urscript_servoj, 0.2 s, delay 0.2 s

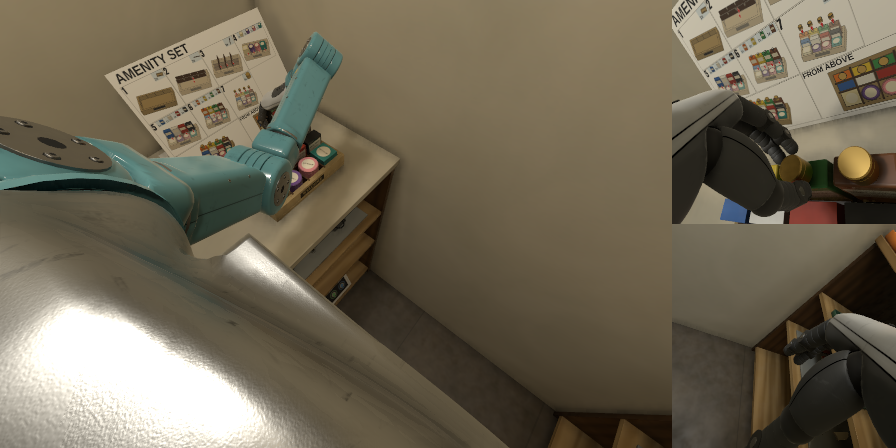R joints -45 -7 15 104 -10 -21 23, 138 -320 734, 0 0 -100, 88 -48 0, 96, tips 15 -12 123, 21 106 124, 4 106 125. L joints 40 17 14 66 -35 -109 90, 451 528 972, 1 1 -100, 53 -85 -1, 29, tips 15 -25 124, 24 -69 125, 6 -69 125. Torso joints 430. Base. Head 40 58. Camera 85 44 1472, 40 34 -85, 65 -76 0
servoj([-0.7770, -0.1289, 0.2548, 1.8156, -0.1660, -0.3672, 0.3998]) # right
rq_move(0) # right
set_thumb([0.015, -0.012, 0.123]) # right
set_index([0.021, 0.106, 0.124]) # right
set_middle([0.004, 0.106, 0.125]) # right
servoj([0.6990, 0.2895, 0.2412, 1.1461, -0.6046, -1.9060, 1.5729]) # left
rq_move(179) # left
set_thumb([0.015, -0.025, 0.124]) # left
set_index([0.024, -0.069, 0.125]) # left
set_middle([0.006, -0.069, 0.125]) # left
set_torso([0.430])
set_base([0.000, 0.000, 0.0000])
set_head([0.7017, 1.0159])

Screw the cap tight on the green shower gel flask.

servoj([0.6836, 0.2912, 0.2349, 1.1700, -0.5944, -1.8975, 1.5442]) # left
rq_move(201) # left
set_thumb([0.015, -0.029, 0.124]) # left
set_index([0.024, -0.064, 0.125]) # left
set_middle([0.006, -0.065, 0.125]) # left
set_head([0.6994, 1.0155])
